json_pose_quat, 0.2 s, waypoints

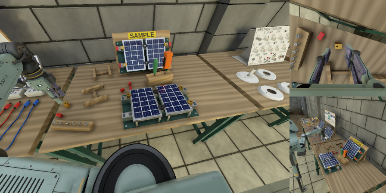R 667 379 937, 0 -1 -100, 96 27 0, 43. Base. Head -11 49. Camera 233 -15 1340, 65 -13 -75, -20 -98 0
{"arm": {"position": [0.667, 0.379, 0.937], "rotation": [0.003, 0.605, 0.796, -0.004], "gripper": 0.043}, "base": [0.000, 0.000, 0.000], "head": [-0.199, 0.849]}

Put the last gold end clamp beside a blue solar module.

{"arm": {"position": [0.669, 0.380, 0.936], "rotation": [-0.001, 0.608, 0.794, 0.002]}}
